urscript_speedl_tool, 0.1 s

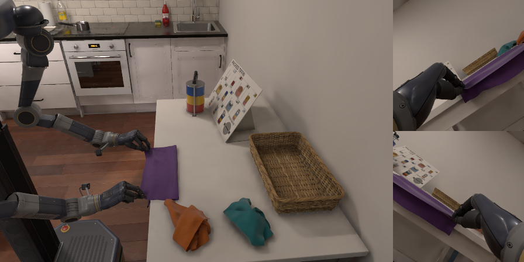R -205 751 699, 80 55 25, 52 -84 17, 0, tips 15 42 126, 24 49 125, 7 50 127, -10 43 57, -22 41 51. L -224 751 982, 83 55 -12, -54 84 8, 0, tips 15 -40 125, 23 -48 125, 5 -49 126, -10 -42 56, -22 -41 52. Base. Camera 1604, 0 55 83, 100 0 0

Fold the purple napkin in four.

speedl(in_tool([-0.001, -0.014, 0.002, 0.00, 0.00, 0.00]), a=5) # right
rq_move(255) # right
set_thumb([-0.005, -0.079, 0.015]) # right
set_index([0.011, 0.062, 0.016]) # right
set_middle([0.003, 0.045, 0.014]) # right
set_ring([0.000, -0.007, 0.012]) # right
set_little([-0.002, -0.006, 0.022]) # right
speedl(in_tool([0.004, 0.013, 0.003, 0.00, 0.00, 0.00]), a=5) # left
rq_move(247) # left
set_thumb([-0.005, 0.058, 0.014]) # left
set_index([0.006, -0.035, 0.009]) # left
set_middle([0.006, -0.032, 0.014]) # left
set_ring([0.000, 0.006, 0.027]) # left
set_little([0.000, 0.005, 0.016]) # left
set_base([0.000, 0.000, 0.00])
